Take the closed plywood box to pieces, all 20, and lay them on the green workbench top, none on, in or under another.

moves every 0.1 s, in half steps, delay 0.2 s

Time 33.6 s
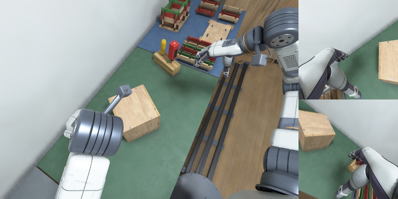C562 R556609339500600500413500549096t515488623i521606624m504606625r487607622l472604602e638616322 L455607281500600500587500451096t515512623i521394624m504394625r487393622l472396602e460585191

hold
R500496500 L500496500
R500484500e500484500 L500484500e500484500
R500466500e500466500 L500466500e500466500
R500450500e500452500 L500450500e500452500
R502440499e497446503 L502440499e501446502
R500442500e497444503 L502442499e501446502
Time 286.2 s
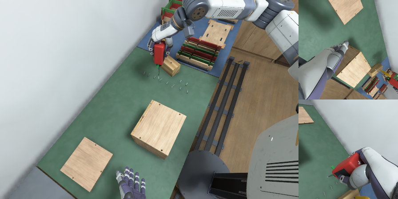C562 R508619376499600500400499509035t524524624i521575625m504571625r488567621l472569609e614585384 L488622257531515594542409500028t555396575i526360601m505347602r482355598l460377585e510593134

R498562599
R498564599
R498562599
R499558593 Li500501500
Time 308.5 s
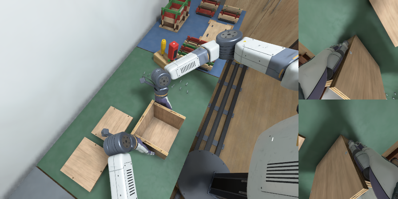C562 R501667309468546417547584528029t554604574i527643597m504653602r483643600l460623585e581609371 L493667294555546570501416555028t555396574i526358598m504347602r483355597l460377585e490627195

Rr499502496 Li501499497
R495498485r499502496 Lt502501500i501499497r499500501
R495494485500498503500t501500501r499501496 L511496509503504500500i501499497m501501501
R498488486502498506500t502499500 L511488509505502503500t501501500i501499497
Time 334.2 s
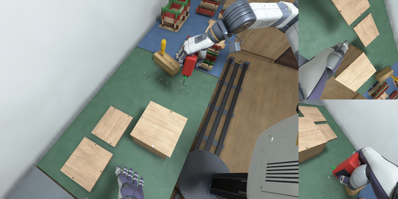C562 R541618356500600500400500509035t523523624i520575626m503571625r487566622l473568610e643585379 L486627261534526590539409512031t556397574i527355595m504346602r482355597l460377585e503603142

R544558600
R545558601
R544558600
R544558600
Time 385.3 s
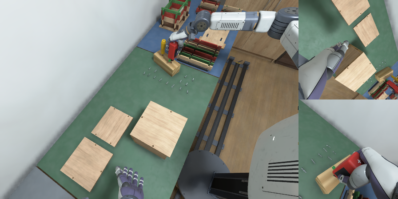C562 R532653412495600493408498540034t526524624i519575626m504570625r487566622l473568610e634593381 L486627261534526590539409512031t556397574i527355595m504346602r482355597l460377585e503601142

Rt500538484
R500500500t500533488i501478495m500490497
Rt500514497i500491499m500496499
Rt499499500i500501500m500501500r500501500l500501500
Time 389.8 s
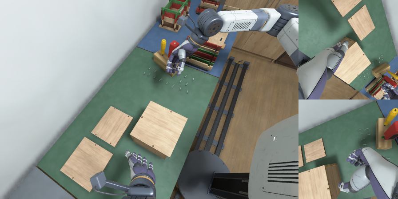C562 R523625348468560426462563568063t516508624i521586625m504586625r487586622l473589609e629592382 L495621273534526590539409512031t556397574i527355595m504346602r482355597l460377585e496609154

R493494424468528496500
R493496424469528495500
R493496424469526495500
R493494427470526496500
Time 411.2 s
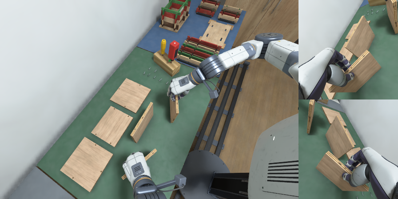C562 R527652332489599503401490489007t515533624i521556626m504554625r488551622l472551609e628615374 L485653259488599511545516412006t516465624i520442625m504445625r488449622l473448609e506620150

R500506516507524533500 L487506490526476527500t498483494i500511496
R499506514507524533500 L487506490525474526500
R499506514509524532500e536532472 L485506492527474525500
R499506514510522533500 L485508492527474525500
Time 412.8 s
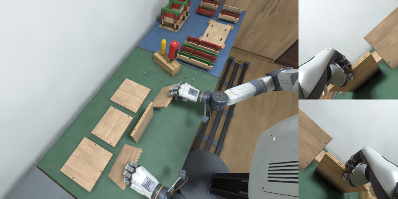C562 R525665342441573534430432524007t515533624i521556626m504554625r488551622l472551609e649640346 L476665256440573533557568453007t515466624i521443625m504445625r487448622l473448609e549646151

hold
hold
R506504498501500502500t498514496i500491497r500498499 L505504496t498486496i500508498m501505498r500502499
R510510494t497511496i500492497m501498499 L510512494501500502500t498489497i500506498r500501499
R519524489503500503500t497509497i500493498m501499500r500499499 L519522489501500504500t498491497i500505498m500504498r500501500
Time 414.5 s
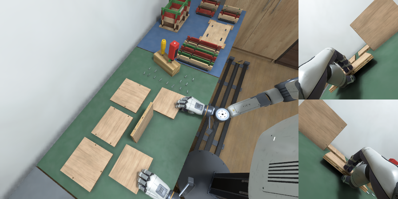C562 R536687335439571535433430523016t514527625i521558626m504558626r487551622l472551609e658643334 L487687249438571534554570454015t514473626i521442626m504443626r488449622l473448609e575649156

R498504501489500481500t500494499i500504499m500503499r500506500l499506500 L498502501489500481500t500505500i500495500m500496500r500495500l500494500
R503500497491500487500t501493500i500507499m500507499r500512500l500511500 L503500497t500504500i500495500m500493500r501490500l500489500
R506494495t501492500m500507499r500511500l499512500 L507496496496500493500t501504500i500495500m500494500r501491499l500490500
R509474495495500491500t501487501i500508500m500509500r500510500l500511500 L509476495496500493500t501509499i500493499m500491499r500489499l500490501
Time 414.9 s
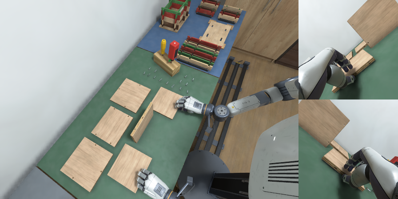C562 R536688335446578531426438527018t514529624i521561626m504561626r487556622l472556609e657642336 L487687250446578530561561450019t514473625i521438626m504439626r487445622l473443609e569648152

R504452499493500485500t501488500m500506500r500508500l500510500 L503454497494500487500t501507500i500495500m500495500r500491500l500492500
R487424500488500476500t501496500l501507500e469472569 L486430496490498482500t500513499i500485500m500486500r500484501l500485500
R470408502483500467500t500505500e439476582 L469416495493496480500t500521500i500476500m500480500r500480501l500478499
R451400505479500463500e405488582 L448412492497494484500t500529499i500468499m500472501r500469501l500474496
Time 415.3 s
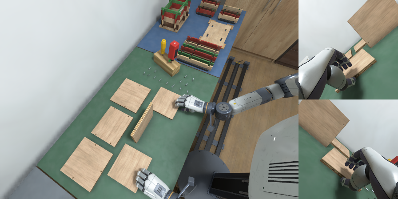C562 R537682335452583528422445530039t515516624i521570626m504570626r487569622l472570609e656639343 L488682249451583528565556449035t515480624i521431625m504430625r488431621l473430609e559644147

R440402504477500461500t500505500e377502566 L431418491501490489500t500523498i500475498m500473499r500474500l500480494
R433402505479500463500e356508553 L424426491503488495500r500483499l500488495
R429404503479498463500 L427432492505488496500t500504499i500496499r500493498l500494497
R421408494480498464500 L441446493505490496500r500497499
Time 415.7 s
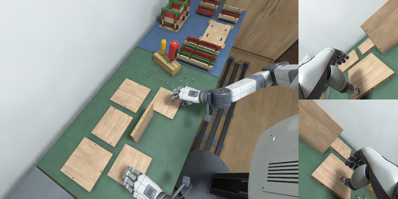C562 R527662335476596515411472537033t515523624i521570626m504571625r487571622l472573609e635638356 L477665247458588523573548452096t515511623i521395624m504395625r488396623l473400605e541638144

R412418481480500467500 L458460494503494497500
R407440456486500475500 L478480495
R407462438491500484500 L490492498
R409484422496500493500
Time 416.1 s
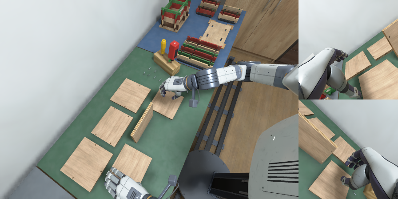C562 R514648333495600503408494538033t515523624i521570626m504571625r487571622l472573609e601638357 L468657246459588523576547456096t515512623i521394624m504393625r487393621l472396602e533636145

R413498417
R415506417
R421506420e418492444
R435504437e435488458
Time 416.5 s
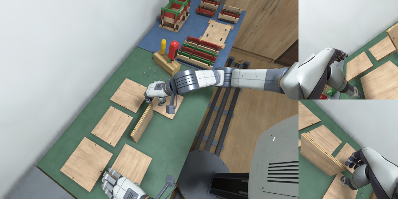C562 R495645317500600500408500538033t515523624i521570626m504571625r487571622l472573609e579639346 L468656246458588523576548456096t515512623i521394624m504393625r487393621l472396602e533636145

R454502455e455482478
R476502476e476488494
hold
hold
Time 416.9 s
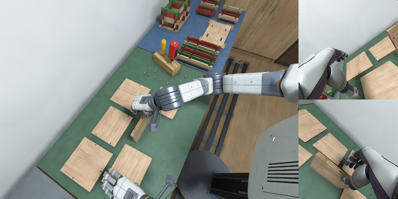C562 R486646307500600501408500538033t515523624i521570626m504571625r487571622l472573609e568636341 L467656245458588523576548456096t515512623i521394624m504393625r487393621l472396602e533636145

L500498500
hold
hold
hold
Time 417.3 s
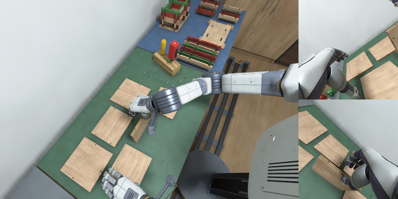C562 R485646307500600501408500538033t515523624i521570626m504571625r487571622l472573609e568636341 L468656246458588523576548456096t515512623i521394624m504393625r487393621l472396602e533636145

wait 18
R500516503
R500530503
R500542503
R501540502
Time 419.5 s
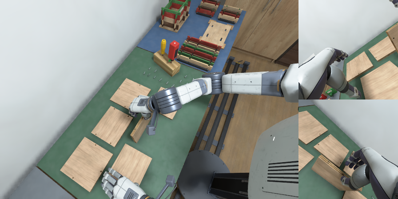C562 R485648307500600500408500538033t515523624i521570626m504571625r487571622l472573609e570637341 L468656245458588523576548456096t515512623i521394624m504393625r487393621l472396602e533636145

R500536500
R500530500
R500518500
hold
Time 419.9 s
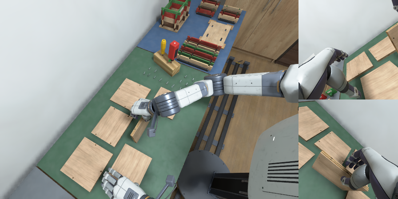C562 R485655307500600500408500538033t515523624i521570626m504571625r487571622l472573609e572639340 L468656246458588523576548456096t515512623i521394624m504393625r487393621l472396602e533636145

hold
Rt500504500i500494500m500495500r500495500l500495500
hold
Rt500504500i500494500m500495500r500494500l500495500
Rt500504500i500494500m500495500r500494500l500495500
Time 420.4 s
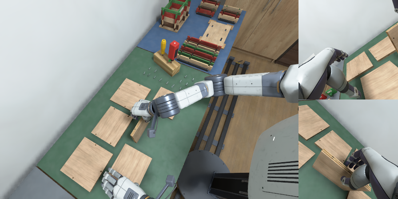C562 R486656307500600500408500538026t515526624i521566626m504567626r487567622l472569609e573639340 L468656246458588523576548456096t515512623i521394624m504393625r487393621l472396602e533636145

Ri500494500m500495500r500494500l500495500
Rt500504500i500494500m500494500r500494500l500495500
Rt499504500i500494500m500494500r500494500l500495500
Rt499504500i500494500m500494500r500494500l500495500
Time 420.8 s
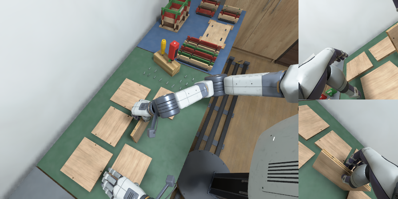C562 R486656307500600500408500538017t516529624i521560626m504562626r487561622l472564609e573639340 L468656246458588523576548456096t515512623i521394624m504393625r487393621l472396602e533636145

Rt500499500i500495500m500494500r500494500l500495500
Rt500499500i500499499m500494500r500495500l500495500
Rt500506499i500495498m500499499r500494500l501492500
Rt501515496i500493497m500499498
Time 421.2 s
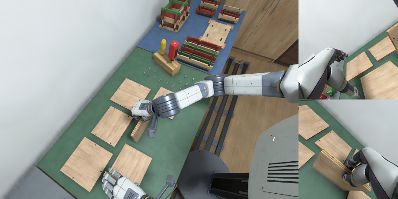C562 R485656307500600501408499538010t515529625i521555626m504553626r487553622l472557609e573639340 L468656246458588523576548456096t515512623i521394624m504393625r487393621l472396602e533636145

Rt502521494i499490497m500498498
Rt502521493i499489496m500497498r501496498
Ri499488496m500496498r501494497l500499500
Rt501520493
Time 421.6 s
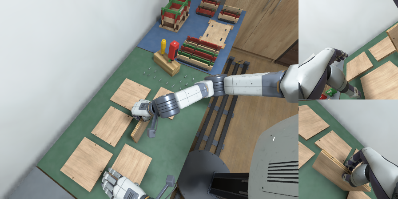C562 R485656307500600501408500538007t515532625i521555626m504554625r487551623l473550609e573639340 L468656246458588523576548456096t515512623i521394624m504393625r487393621l472396602e533636145

hold
hold
R506488495503502503500
R512478492505502509500
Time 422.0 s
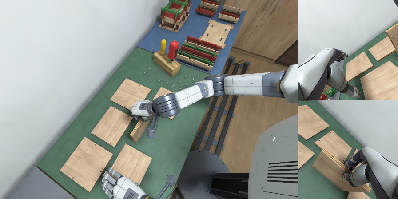C562 R486656307500600500408499538007t516532625i522555626m504553625r486550622l473550609e573639340 L468656246458588523576548456096t515512623i521394624m504393625r487393621l472396602e533636145

R519480486511500519500
R527492485518498530500t500520493i498487495
R531502481520498536500
R531504481521500537500
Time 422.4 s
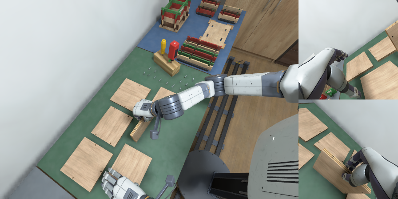C562 R488653305489599507408487538007t516532624i521555627m504553625r487549622l473550609e576641341 L467656246458588523576548456096t515512623i521394624m504393625r487393621l472396602e533636145

R528506481520500536500e548518506
R528508481520500536500e546516505
R528508481521498537500t499519493i500486494m501498499e546516505
R530510482521500537500e545518501
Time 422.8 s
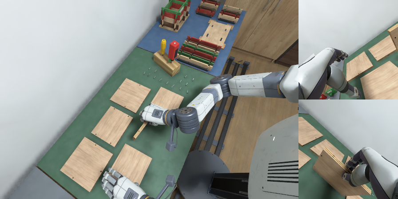C562 R492654303469593518414464535007t516533624i520556626m504553625r487549622l473550609e586645342 L468656246458588523576548456096t515512623i521394624m504393625r487393621l472396602e533636145

R528510484520500536500
R524512485519500531500
R518526487514498522500
R511540491509498516500
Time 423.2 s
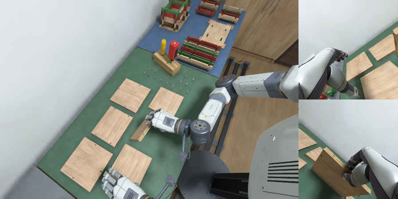C562 R497656300448580530425441528007t516533624i520556626m505553625r487549622l473550609e594648342 L468656246458588523576548456096t515512623i521394624m504393625r487393621l472396602e533636145

R506548498504500507500t498519494
R503544500
R500528503
R498514501500500500500
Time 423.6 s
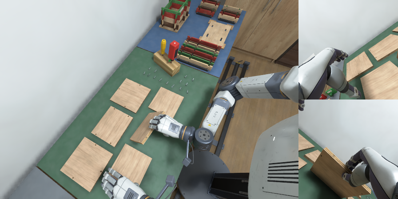C562 R499663299441573534430432524007t516532624i520555626m505553625r487549622l473550609e598650341 L468656246458588523576548456096t515512623i521394624m504393625r487393621l472396602e533636145

hold
Rt498520493i500488496m500499500
hold
R502500499t497517494i500490496m499500500
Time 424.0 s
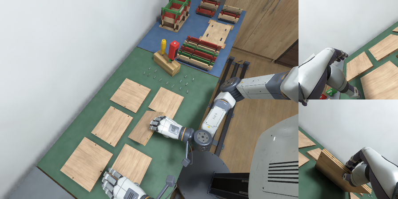C562 R499665299441573534431432524007t515532625i520555626m505553624r487549622l473550609e599650340 L468656246458588523576548456096t515512623i521394624m504393625r487393621l472396602e533636145

R507506496t497514496i499491497m499501501
R515514493501500502500t497512497i499493498r501497499e506502500
R524526488504500505500t497510497m500499499
R528536484502500506500t497509497i500494498
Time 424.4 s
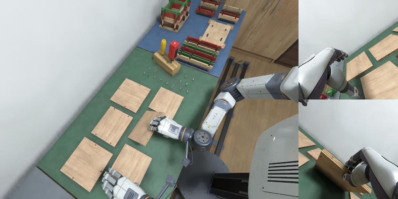C562 R499666298441573534431432524008t515531625i521555626m504554625r487549622l473550609e599651340 L468656246458588523576548456096t515512623i521394624m504393625r487393621l472396602e533636145

R533548483501500504500t498509497
R534556481i500495498r501498499
R531560484t498510498i499496499
R527560485t499510498r500499500e515508487
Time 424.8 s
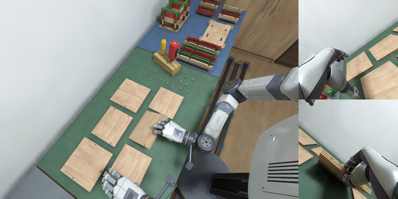C562 R505673295438570535433429523009t515529625i522553626m504553624r487548622l473550609e604653338 L468656246458588523576548456096t515512623i521394624m504393625r487393621l472396602e533636145

R519556489r501500500e508506488
R512548492i500495498r500499500e505504490
R507538496500500497500m500499500r500499500e503504492
R504524499499500496500t500508498i500497499m500499500r500499500
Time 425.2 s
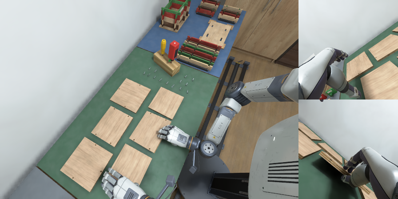C562 R509684293438570535433429523014t514526626i521555627m504554625r488549622l473550609e606654336 L468656245458588523576548456096t515512623i521394624m504393625r487393621l472396602e533636145

R500512500495500491500t500502500i500499500m500499500r501500500
R498510501491500484500t500498500i499501500m500501500r500501499l500502500
R498510501489500478500t500496500i499502500m500502500r500503499l500504500
R502508499490500479500t500492499i499509498m500507499r500513501l500509500
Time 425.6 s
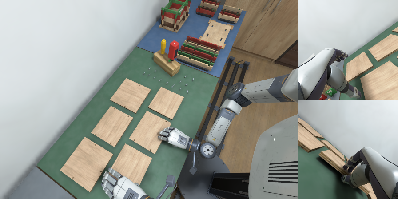C562 R510687292440573534431432525016t514526626i521558627m503557626r488551623l473550609e606654335 L468656245458588523576548456096t515512623i521394624m504393625r487393621l472396602e533636145

R506504495t501493500i500511499m501507499r500513500l500515500
R509492495495500491500t501489500i500509498m501508500r501510499l500512500
R507470496492500488500t502487500i500506499m500508500r500509498l500513500
R507442505490500485500t502484499i500505499m500509500r500511499l500511500e494490518
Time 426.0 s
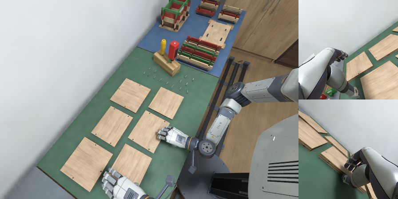C562 R510688292447579531425439527024t514527624i521568626m504564625r487562623l473562609e607654336 L468656246458588523576548456096t515512623i521394624m504393625r487393621l472396602e533636145

R505414522490502485500t501481499i500516500m500518500r500521500l499521500e492484531
R508400543491504489500t500476500i500526500m500522501r500529500l500523498e496478541
R510398560495506497500t499477499i500530499m500530500r500526501l500522494e504474547
R513402573497508505500m500522500r500517500l501515493e512468553
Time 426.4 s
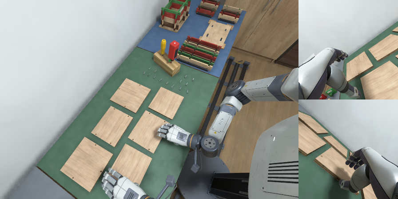C562 R512676294455585526421448531059t516506624i521581626m504580625r488581622l472583610e606652340 L468656245458588523576548456096t515512623i521394624m504393625r487393621l472396602e533636145

R511406580499508508500t500495499r500509499l500510495e516464555
R511408580499508508500t500499500r500506499l499507497e517462554
R511410577499508508500l499505497e515460551
R511420567499508508500e512462545
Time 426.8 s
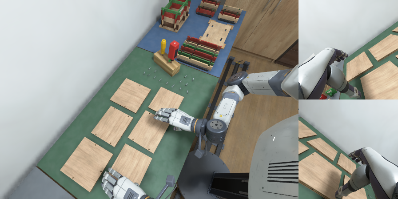C562 R514658308454585526423447536096t515488623i521605624m504606626r488604622l473601604e609645351 L468656246458588523576548456096t515512623i521394624m504393625r487393621l472396602e533636145

R507438554500506506500
R506458537500506503500l500500501
R503480519
hold
